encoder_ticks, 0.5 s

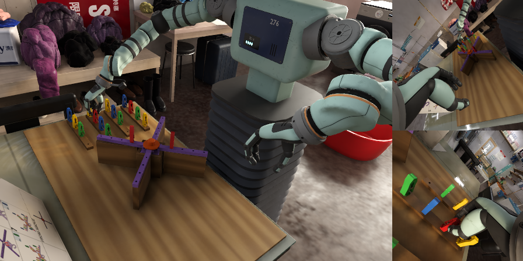R joints 23 67 -46 84 56 -36 44, 471 -436 72, 0 0 -100, 100 -1 0, 5, tips 13 26 104, 13 51 105, 6 36 57. L joints 38 87 -33 103 142 -79 -28, 417 336 341, 0 -1 -100, -34 94 -1, 31, tips 12 -18 104, 18 -61 105, 4 -62 105. Torso joints 359. Base. Camera 831 577 703, -56 -62 -55, -78 62 9
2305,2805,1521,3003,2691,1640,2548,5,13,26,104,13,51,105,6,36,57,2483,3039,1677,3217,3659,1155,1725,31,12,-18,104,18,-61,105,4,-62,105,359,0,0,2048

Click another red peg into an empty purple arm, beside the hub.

2351,2904,1514,3127,2824,1596,2472,0,13,33,102,14,44,103,6,38,53,2483,3039,1677,3216,3660,1155,1724,31,12,-18,104,18,-60,105,4,-62,105,359,0,0,2048
